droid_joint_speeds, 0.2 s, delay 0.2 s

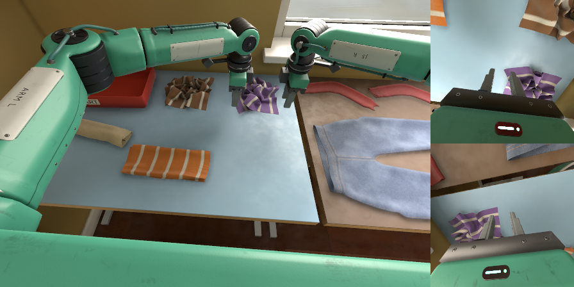R joints 94 34 -103 84 -86 79 -41, 673 -197 90, 0 0 -100, -100 0 0, 34. L joints 89 8 -96 70 91 -84 -29, 667 -24 90, -1 0 -100, 100 0 -1, 34. Torso joints 551. Base. Head 4 54. Camera 129 4 572, 58 4 -81, 7 -100 0

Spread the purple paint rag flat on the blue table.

[-0.04, -0.03, 0.02, -0.28, 0.03, 0.01, -0.26, 0.69, -0.03, -0.28, 0.00, -0.49, 0.02, -0.01, -0.21, 0.69, -0.001, 0.000, 0.000, 0.00, 0.00, 0.00]
